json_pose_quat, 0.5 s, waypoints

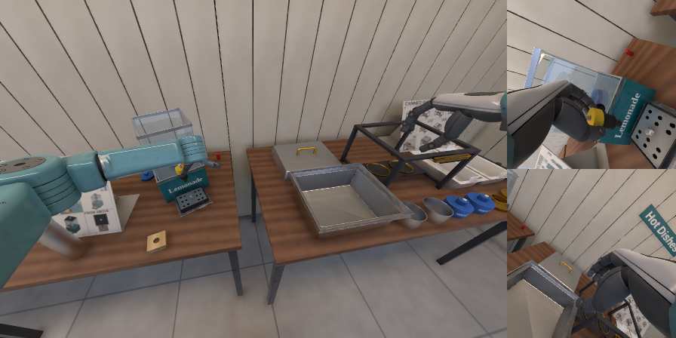R 553 -337 402, 30 8 -95, 92 25 31, 47, tips 15 16 125, 21 78 126, 4 78 125. L 613 332 189, -1 45 -89, -90 -40 -19, 36, tips 15 -21 125, 21 -70 126, 4 -72 126. Base. Head 6 40. Camera 156 9 604, 76 9 -65, 11 -99 0
{"right": {"position": [0.553, -0.337, 0.402], "rotation": [0.095, 0.600, 0.785, 0.122], "gripper": 0.047, "thumb": [0.015, 0.016, 0.125], "index": [0.021, 0.078, 0.126], "middle": [0.004, 0.078, 0.125]}, "left": {"position": [0.613, 0.332, 0.189], "rotation": [0.195, -0.828, 0.511, 0.125], "gripper": 0.036, "thumb": [0.015, -0.021, 0.125], "index": [0.021, -0.070, 0.126], "middle": [0.004, -0.072, 0.126]}, "base": [0.000, 0.000, 0.000], "head": [0.112, 0.704]}

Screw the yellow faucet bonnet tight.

{"right": {"position": [0.552, -0.337, 0.402]}, "left": {"position": [0.611, 0.332, 0.188], "rotation": [0.222, -0.655, 0.719, 0.068], "gripper": 0.019, "thumb": [0.017, -0.041, 0.119], "index": [0.020, -0.058, 0.122], "middle": [0.004, -0.064, 0.123]}}
